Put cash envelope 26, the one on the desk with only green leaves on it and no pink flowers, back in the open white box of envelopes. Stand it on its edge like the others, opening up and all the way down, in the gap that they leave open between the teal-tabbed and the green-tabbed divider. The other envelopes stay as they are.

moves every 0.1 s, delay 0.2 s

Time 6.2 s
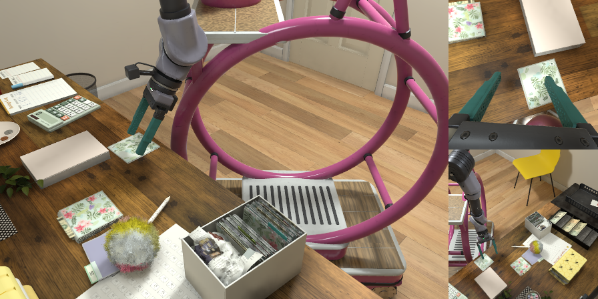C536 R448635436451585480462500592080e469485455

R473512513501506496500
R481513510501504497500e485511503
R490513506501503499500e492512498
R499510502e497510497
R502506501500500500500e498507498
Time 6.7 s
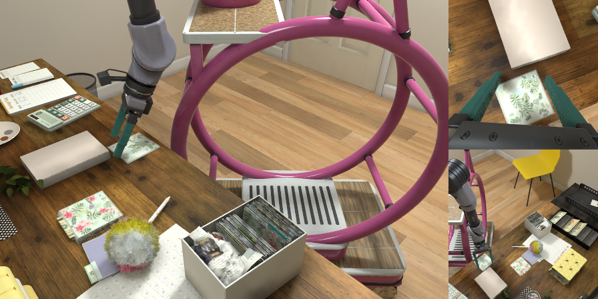C536 R435642442455588486471500596080e458490457

R507502500500498500500
R509501500500497500500
R514501499500493500500
R517501499500490499500
R518501499501489499500
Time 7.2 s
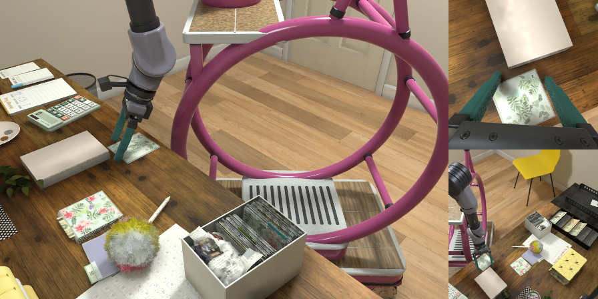C536 R436644442455588485469500595080e459491456

R517501500501489499500
R520501500500488499500
R518501501500487499500
R515501501501489499500
R514501501501492499500
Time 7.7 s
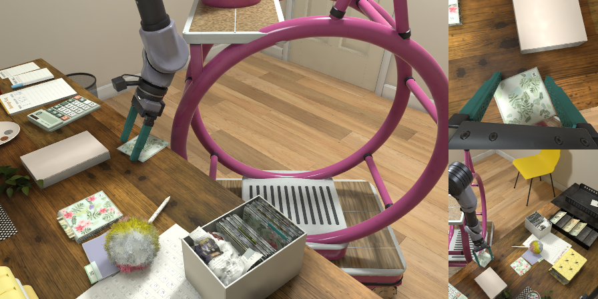C536 R444644442458588476451500587080e459492456

R509501501500495499500
R503501501500498500500
hold
hold
R499495501500501499500
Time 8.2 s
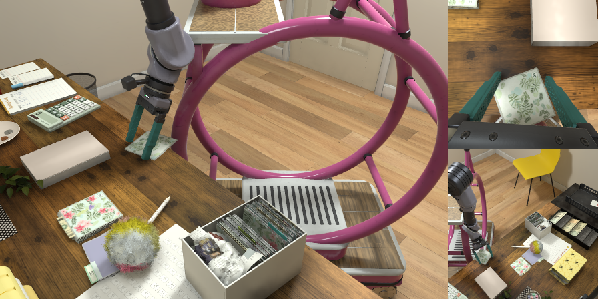C536 R449644442461588472442500581080e460492456

R498490500500503499490
R499488500499508499500
R503489501498512498479
R506491502496515496500
R507493502496518496467
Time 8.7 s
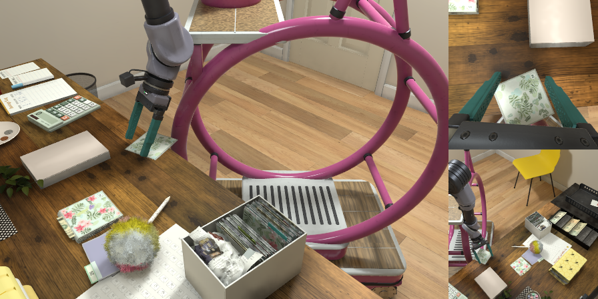C536 R449641442461588474448502585080e460488458

R508495503496519496500
R509495502496519496489
R508495503496519496500e499496503
R508495503496519496494e500496502
R508495503495519497500
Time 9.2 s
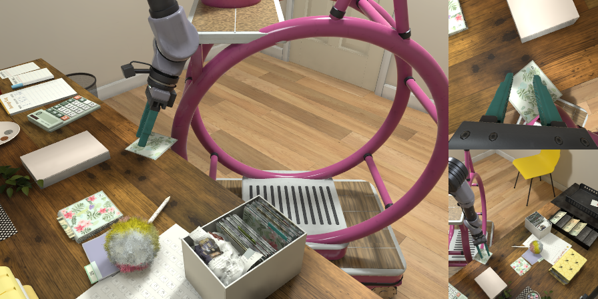C536 R452638443460590481478511597036e458486460

R508495502494519499500
R509496502494518501500
R509496502494518503500
R508496503493518503500
R509496503493518503500
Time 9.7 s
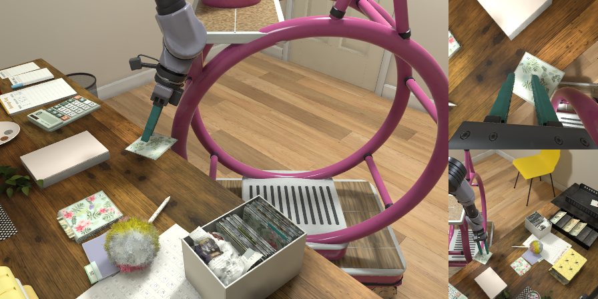C536 R456636444457589486511521597030e459486459

R508497503493518504500
R509496502493518504500
R508496503493518504500
R508497503493518505500
R508497502493517507500
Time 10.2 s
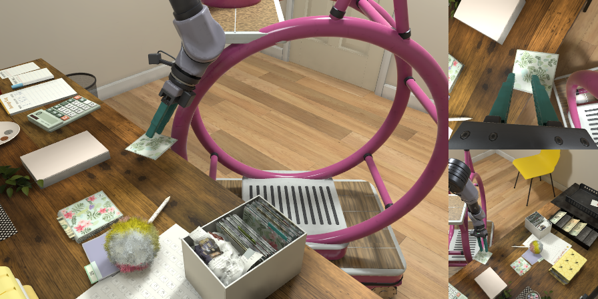C536 R460634445448585490540535585030e461490456

R508497502492516508500
R508497502492515510500
R507498503493515511500
R508498502493515511500
R508498502492515511500
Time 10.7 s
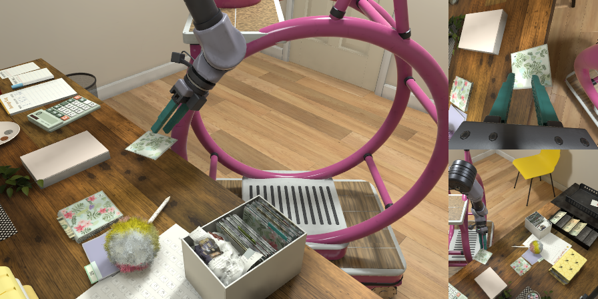C536 R464633446435576496556552564030e470496449

R508498502492514511500
R507498503493514511500
R507498503493514512500
R507498503492514512500
R508498502493512514500
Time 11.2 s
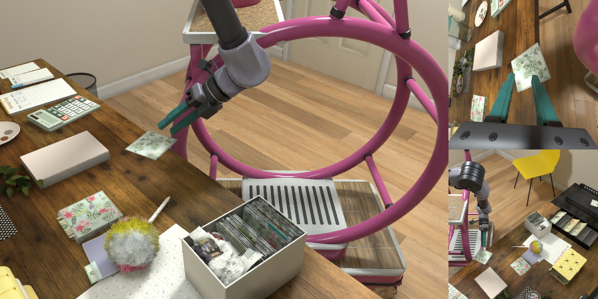C536 R467633447422562506558570541030e481505442

R507498502494511515500
R508499502495509516500
R506499502494509517500
R507499502495509517500
R507499503495509517500
